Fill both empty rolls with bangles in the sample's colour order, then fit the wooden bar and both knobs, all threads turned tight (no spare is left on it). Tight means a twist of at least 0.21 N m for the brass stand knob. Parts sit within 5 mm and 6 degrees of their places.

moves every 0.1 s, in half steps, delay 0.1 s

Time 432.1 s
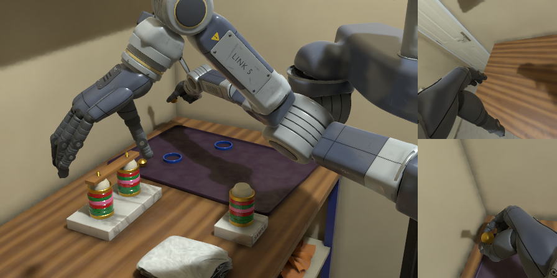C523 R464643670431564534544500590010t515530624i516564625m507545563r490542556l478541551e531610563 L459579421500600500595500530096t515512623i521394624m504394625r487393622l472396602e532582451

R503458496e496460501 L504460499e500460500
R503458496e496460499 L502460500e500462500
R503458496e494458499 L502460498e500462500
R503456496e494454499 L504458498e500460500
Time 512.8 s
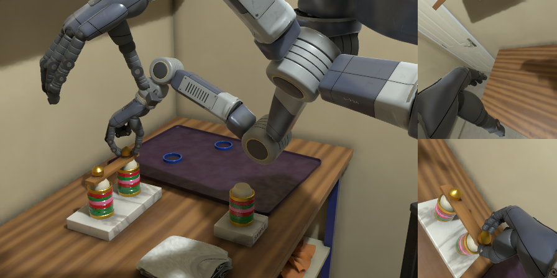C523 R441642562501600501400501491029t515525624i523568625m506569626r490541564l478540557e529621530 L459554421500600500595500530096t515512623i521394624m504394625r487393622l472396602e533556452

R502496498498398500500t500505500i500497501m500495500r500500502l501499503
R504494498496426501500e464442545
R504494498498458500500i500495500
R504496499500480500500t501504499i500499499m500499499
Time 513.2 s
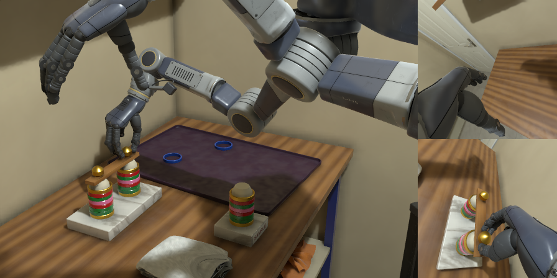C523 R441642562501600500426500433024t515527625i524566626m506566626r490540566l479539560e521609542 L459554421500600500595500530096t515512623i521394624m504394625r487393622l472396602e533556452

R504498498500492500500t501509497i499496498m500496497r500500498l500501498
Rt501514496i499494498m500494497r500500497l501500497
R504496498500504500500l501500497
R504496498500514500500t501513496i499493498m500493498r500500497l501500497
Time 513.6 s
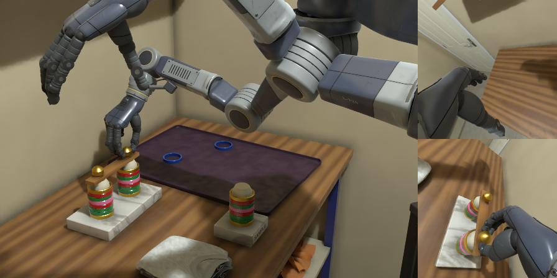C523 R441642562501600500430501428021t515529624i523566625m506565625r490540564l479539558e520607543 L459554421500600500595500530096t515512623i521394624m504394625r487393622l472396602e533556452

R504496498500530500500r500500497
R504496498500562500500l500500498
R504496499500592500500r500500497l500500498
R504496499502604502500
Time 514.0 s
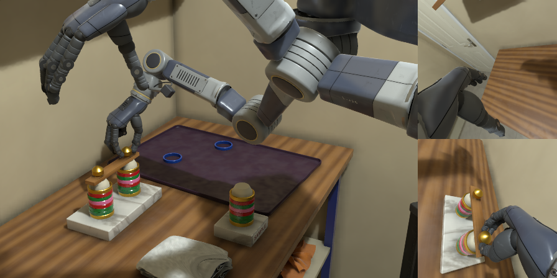C523 R441642562501600500410501457021t514529624i523565625m507565625r490540561l479539555e524613540 L459554421500600500595500530096t515512623i521394624m504394625r487393622l472396602e533556452

R502496498502608500500r500501497l500501498
R502496498500608500500
R502496500500608500500
R502496500502608500500r500501498l500501499e482508472
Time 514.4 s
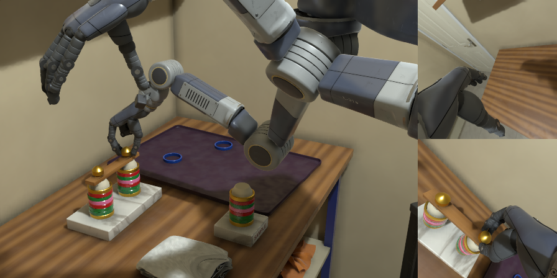C523 R441642562501600499407501537021t515529624i523566625m507565625r490541558l479540552e530623527 L459554421500600500595500530096t515512623i521394624m504394625r487393622l472396602e533556452

R502496500502608500500
R502496500502608500500
R502496500502608500500r499501499l500501499
R502496502502608500500e421462500
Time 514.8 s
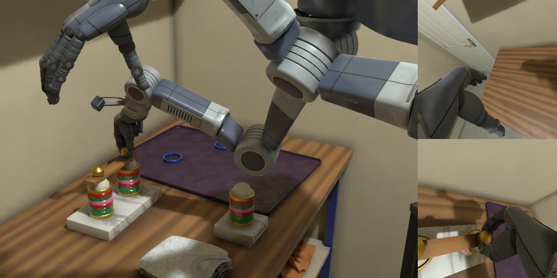C523 R441642561500600499463501593021t515529624i523565625m507565625r490542556l478541552e523624521 L459554421500600500595500530096t515512623i521394624m504394625r487393622l472396602e533556452

R502496502500608498500
R502496502500608498500
R504496499502604500500t502515496i500496499m499495498r500501500
R504494499502578500500
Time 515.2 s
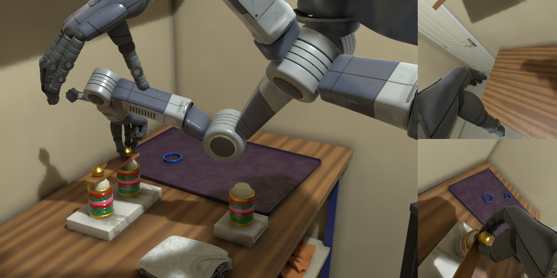C523 R441642562500600500543500590021t514528624i523564625m507564625r490543556l478542551e506614520 L459554421500600500595500530096t515512623i521394624m504394625r487393622l472396602e533556452

R504494499500548498500
R504494499498524498500
hold
hold
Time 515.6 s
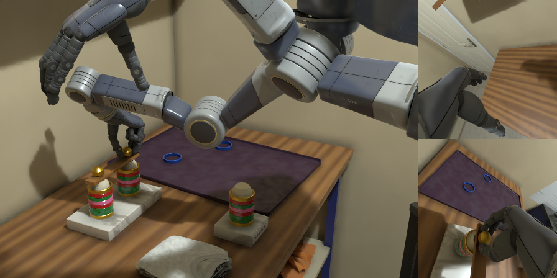C523 R441642561501600500569500572021t514528624i524565625m506564625r490543556l478542551e496606519 L459554421500600500595500530096t515512623i521394624m504394625r487393622l472396602e533556452

R506496499500498500500t502511497i499496499m500496498
R506496499500494502500t501504500i500499500m500498500
R504496499500486500500t500499500i500501500m500501500
R504496499500472500500t500498500i500502500m500502500
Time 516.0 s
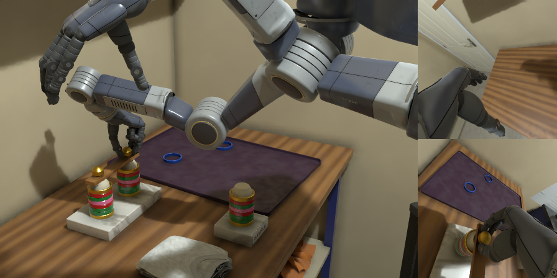C523 R441642561500600500567500574022t514527624i524565625m506565625r490543556l478542551e497606519 L459554421500600500595500530096t515512623i521394624m504394625r487393622l472396602e533556452

R504498499500438500500i500502500m500503500e550540510
R504500499498408500500m500502500
R504500498498394500500
R504500498500392500500
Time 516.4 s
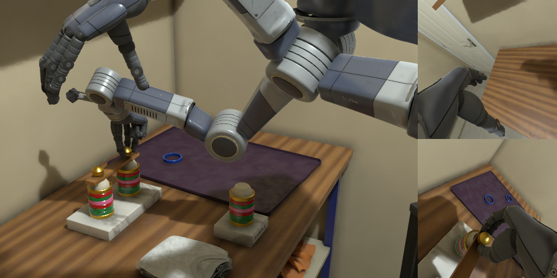C523 R441642562501600499520501598027t515525624i524567625m506567625r490543556l478542551e507614521 L459554421500600500595500530096t515512623i521394624m504394625r487393622l472396602e533556452

R504498498500392502500e580540508
R504498498500392502500t499500500
R502498498500392500500m500501500r500499502l500499501
R502498498498392500500t500499500i500501500r500500503
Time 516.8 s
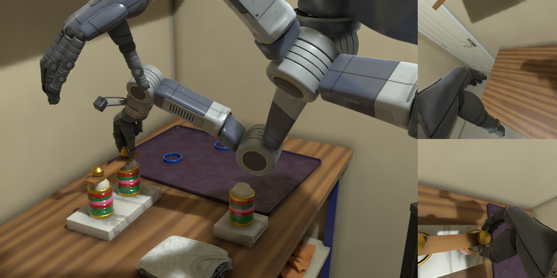C523 R442642561501600500441501581027t514525624i524567625m506567625r490543556l478542551e524624522 L459554421500600500595500530096t515512623i521394624m504394625r487393622l472396602e533556452

R502500500498392502500t501500500r500500503l500499501
R502500502498392502500r500500502l500500501e512482547
R502498502498392502500r500500502l501499505
R504498501498392500500r500497504
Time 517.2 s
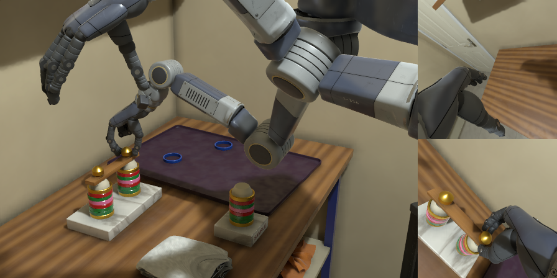C523 R441642561501600501401501511028t515525624i524568625m506568625r490543559l478541552e530623528 L459554421500600500595500530096t515512623i521394624m504394625r487393622l472396602e533556452

R504496499498392500500r500499503l501499502
R502496498496398501500t500504500i500496500m500496500r500498505l501499504
R502496498496426501500m500495500
R502494498498458500500t500504500i500496500
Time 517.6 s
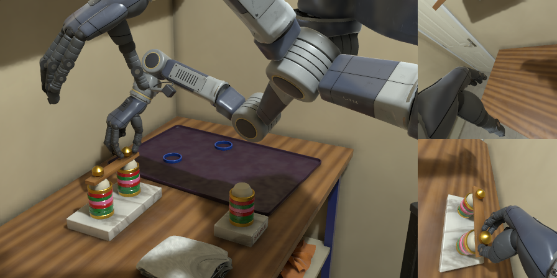C523 R441642562501600500421501439025t515527624i524566625m506567625r490540564l479539558e523612541 L459554421500600500595500530096t515512623i521394624m504394625r487393622l472396602e533556452

R504496498500480500500t500503499i499499499m500499499
R504496498500492500500t500509498i499497499m500498498r500501498l500501498
Rt501514496i499495498m500495497r500500497l501500497
R504496499500504500500t500511497i500496499m500495498r500500497l501500497
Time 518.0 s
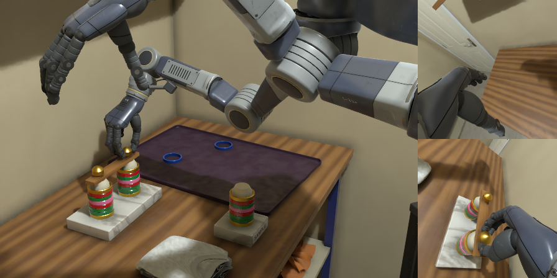C523 R441642562501600500431501428022t515528624i523565625m506565625r490541565l479539558e520607543 L459554421500600500595500530096t515512623i521394624m504394625r487393622l472396602e533556452

R504496498500516502500t500509498r500500497l501500497
R502496498500530502500r500500497
R502496498500560500500i499496499m500495499r500500497l500500498
R504498498500592500500r500500497l500500498
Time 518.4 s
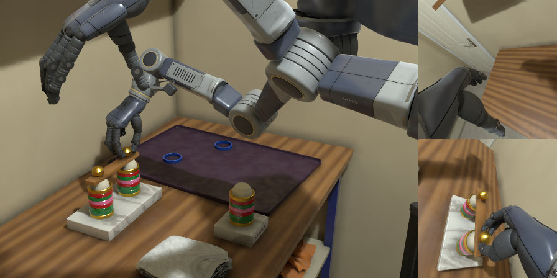C523 R441642562500600500419500442021t514529624i524565625m506565625r490540561l479539555e522610542 L459554421500600500595500530096t515512623i521394624m504394625r487393622l472396602e533556452

R504498498500606500500t502510497i499496499l500500498e542554448
R502498500500608500500t502511497i499495499m500495498r500501497l500501498
R502498498502606500500t503512497i499494499m500493498
R502498498502606500500t502513497l500501499
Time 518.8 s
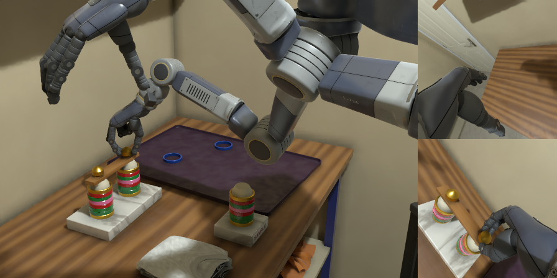C523 R441642561500600499401501517021t514529624i524565625m506565625r490541558l479540552e530622530 L459554420500600500595500530096t515512623i521394624m504394625r487393622l472396602e533556452

R502498500500608500500r500501499l500501499
R502498500500608498500t503513496
R502498500502608498500r500501499l500501499e449484493
R502498500502608498500
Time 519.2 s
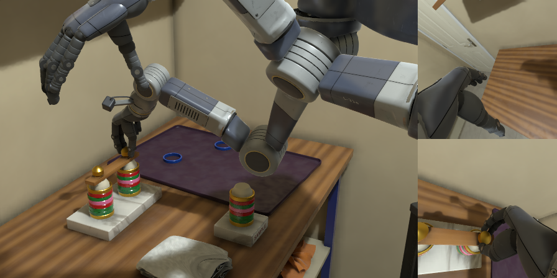C523 R441642561500600499445501583020t514529624i524564625m506564625r490542557l478541551e526625522 L459554421500600500595500530096t515512623i521394624m504394625r487393622l472396602e533556452

R504498499502608498500
R504498499502610498500
R502496500500610498500
R504496499500602500500e413432497
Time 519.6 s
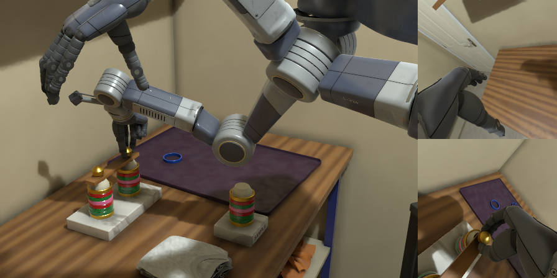C523 R441642561500600500524500597020t515528624i524564625m506564625r490542556l478542551e511617521 L459554421500600500595500530096t515512623i521394624m504394625r487393622l472396602e533556452

R504496499500576500500
R504496499500548498500
R504496498500524500500
hold
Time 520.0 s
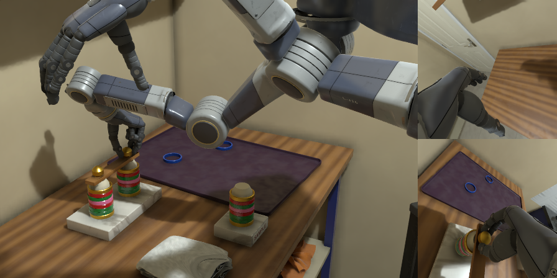C523 R441642561501600500568500573020t515528624i524564625m506564625r490542556l478542551e497606520 L459554421500600500595500530096t515512623i521394624m504394625r487393622l472396602e533556452

hold
Rt502510498i499497499m500497499r499501500
Rt501508498i500498499m500498499
R504498499500498500500t500503500i500499500m500499500r500501500
R504498499500494500500t500499500i500501500m500501500r501499500
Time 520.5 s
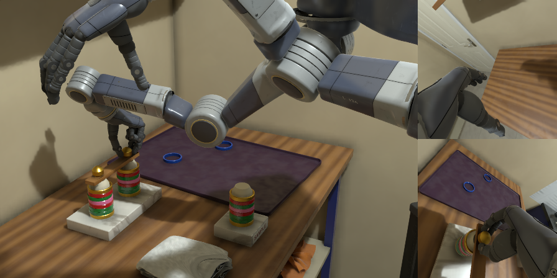C523 R441642561500600500569500572021t515528624i524565625m506564625r490543556l478542551e496605520 L459554421500600500595500530096t515512623i521394624m504394625r487393622l472396602e533556452

R504498499500486500500t500498500i500502500m500502500
R504498499500472500500t500497500i500503500m500503500
R504498499500440500500
R504498499498408500500
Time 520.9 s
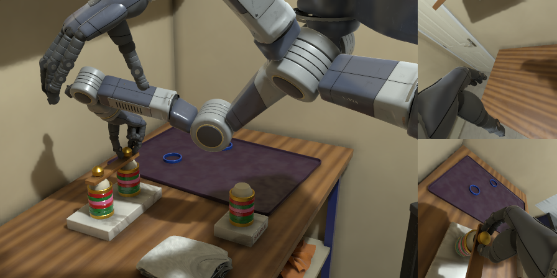C523 R441642562500600500555500584027t515525624i524567625m506567625r491542556l478542551e499608520 L459554421500600500595500530096t515512623i521394624m504394625r487393622l472396602e533556452

R504498498498394500500t500500499m500501500r500500502l500499501
R504498498500392502500t500501500i500501500m500501500r499499504l500499503e584550511
R504498498500392502500l500499503
R502500498500392500500r500499506l501499506
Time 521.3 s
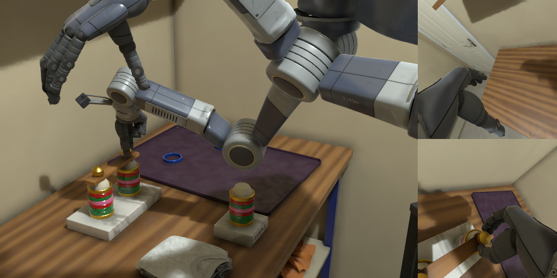C523 R442642562500600499478501598028t515525624i524568625m506568626r490541559l478541553e517620522 L459554421500600500595500530096t515512623i521394624m504394625r487393622l472396602e533556452

R502498498500392500500l500500504
R502498500500392502500r500500504l500500503e543504521
R502498500498392502500t500499500l500500502
R504498499498392500500r500500502l501499502
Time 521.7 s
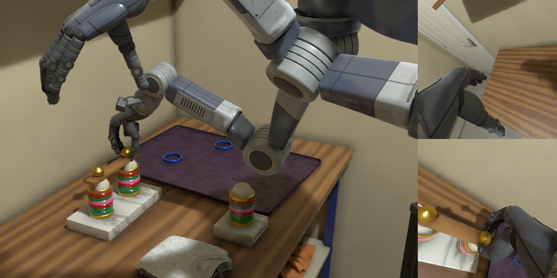C523 R441642561501600500413501550028t515525624i524569625m506568626r490540564l478540557e529625524 L459554421500600500595500530096t515512623i521394624m504394625r487393622l472396602e533556452

R504498501498392500500
R502498502498392500500r500500501
R502498500498392500500
R502496498496398501500t500505500i500496500m500495500
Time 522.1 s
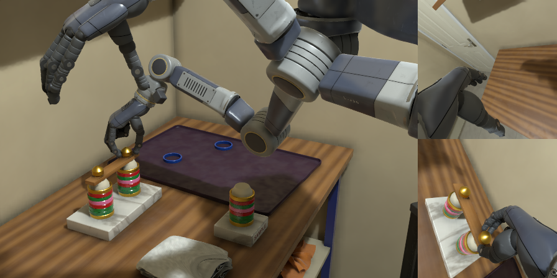C523 R441643562501600501404501470029t515524624i524569625m506568626r490540566l479539559e528618534 L459554421500600500595500530096t515512623i521394624m504394625r487393622l472396602e533556452

R502494498496426502500i500495500
R504496499498458502500t500503500i500498500m500498500
R504498498500480500500t500505499i499498500m500498499
R504496498500492500500t501510497i499496499m500496498r500500497l500500498
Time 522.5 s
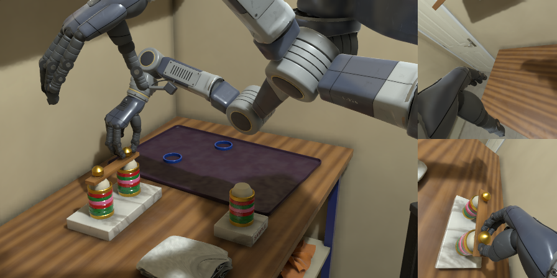C523 R441642562500600500429500429023t515527625i524566626m506565626r490540566l479539559e521608543 L459554421500600500595500530096t515512623i521394624m504394625r487393622l472396602e533556452

Rt501514496i499494498m500493497
R504498498500504500500r500500497l501500497
R504496498500514500500t500514496i499493498m500492497r500500497
R504496498500530500500r500500497l501501498
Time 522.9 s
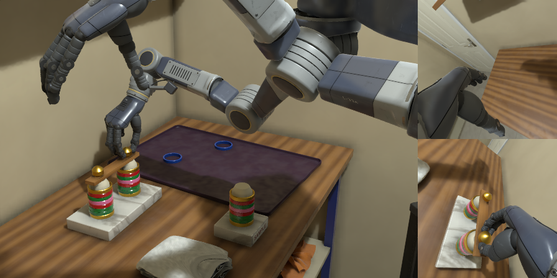C523 R441642562500600500429500430020t515529624i524565625m506565625r490540563l479539557e520607543 L459554421500600500595500530096t515512623i521394624m504394625r487393622l472396602e533556452

R504498498500562500500r500500497l500500498e535540477
R502498500502592500500t502514496r500500497l500500498
R502496500502604500500
R502496500500606500500r500501497l500501498
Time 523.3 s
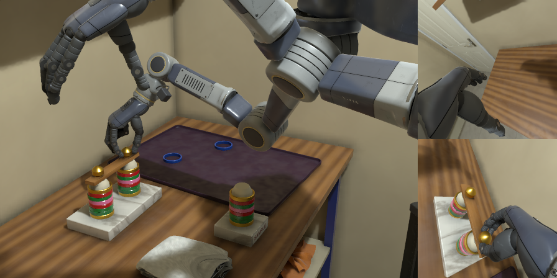C523 R441643561501600500403501476020t514529624i524564625m506565625r491540559l479540554e527616537 L459554421500600500595500530096t515512623i521394624m504394625r487393622l472396602e533556452

R502498498500608500500
R502498498500608500500
R504496499500608500500t503514496r499501499l500501499
R504496499502608500500e465496482
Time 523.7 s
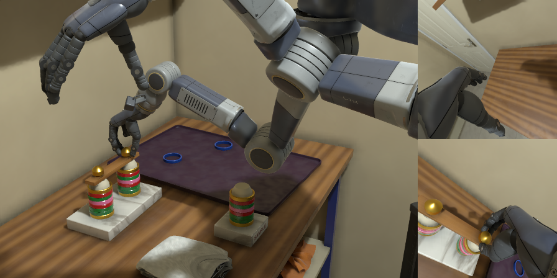C523 R441643561500600499416501555020t514529624i524564625m506565625r491541557l479541552e530624525 L459554421500600500595500530096t515512623i521394624m504394625r487393622l472396602e533556452

R502498500502608498500
R502496500502608500500r500502499l500501499
R504496499502608500500
R502496502500608498500e413452499
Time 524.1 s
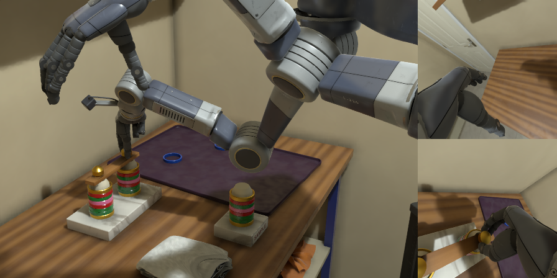C523 R441643561500600500483500599020t515529624i524564625m506564625r490543556l478542551e520622522 L459554421500600500595500530096t515512623i521394624m504394625r487393622l472396602e533556452

R502496502500608498500
R504496499502604500500
R504496499502578500500
R504496499500548500500
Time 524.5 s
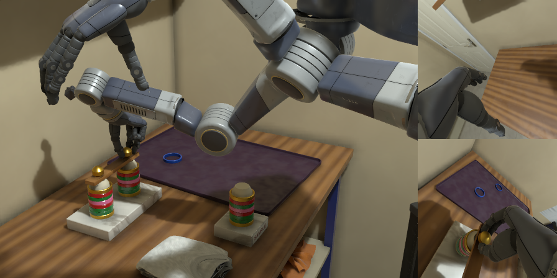C523 R441643561500600500557500582020t515529624i524564625m506564625r490543556l478542551e502611520 L459554421500600500595500530096t515512623i521394624m504394625r487393622l472396602e533556452

R506496499500522500500
R506496499500506500500
hold
R504496499
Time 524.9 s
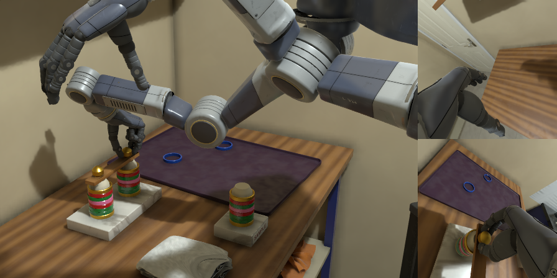C523 R441643561500600500569500572020t515529624i524564625m506564625r490543556l478542551e496606519 L459554421500600500595500530096t515512623i521394624m504394625r487393622l472396602e533556452

Rt501511497i499496499m500495498
Rt500504499i500499499m500498499
R506496499500494500500t500499500i500501500m500501500
R506496497500484500500t500498500i500502500m500502500
R504496498500472500500t500498500i500503500m500503500
R504498499500442500500
